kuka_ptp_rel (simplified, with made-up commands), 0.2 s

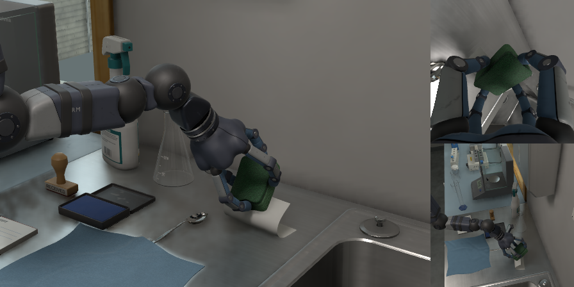R joints 18 6 91 7 -57 61, 467 -179 990, 59 -26 -76, -4 -95 30, 63, tips 0 -40 147, 46 0 147, 0 39 146, -47 1 147. Torso joints 590. Base. Camera -495 -768 1498, 76 53 -36, 57 -82 0

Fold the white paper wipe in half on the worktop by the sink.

PTP_REL {A1 -0.05, A2 0.08, A3 0.07, A4 -0.08, A5 -0.39, A6 0.15}
GRIP(62.0)
